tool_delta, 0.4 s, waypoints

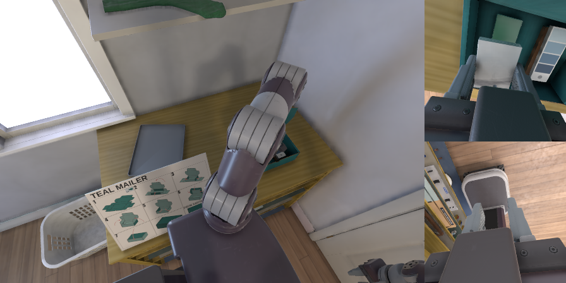R 467 764 -20, -6 100 -3, 36 0 -93, 38. L 218 774 482, -3 100 5, 91 1 42, 55. Base. Head 68 56. Camera 888, 0 83 56, 100 0 0

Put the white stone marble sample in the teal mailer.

R500500500500500500500 L501516568499502499490 B500500500
